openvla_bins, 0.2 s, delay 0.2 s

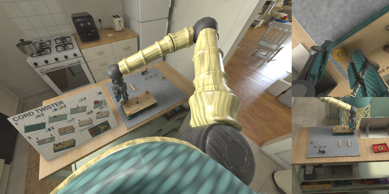R -166 15 750, 0 65 76, 93 27 -23, 42. Base. Head -36 50. Camera 1593, 0 -65 -76

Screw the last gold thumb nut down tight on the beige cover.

154 108 146 128 96 91 96 128 128 128 128 128
